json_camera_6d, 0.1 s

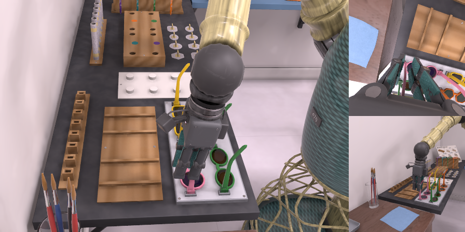R 25 101 749, -20 77 61, -8 -63 77, 20. Camera 640, 6 -78 -63
{"arm": {"position": [0.025, 0.101, 0.749], "rotation": [-0.978, -0.105, -0.182, -0.075, -0.635, 0.769], "gripper": 0.020}}

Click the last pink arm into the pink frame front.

{"arm": {"position": [0.023, 0.101, 0.749], "rotation": [-0.977, -0.106, -0.183, -0.075, -0.634, 0.769], "gripper": 0.020}}
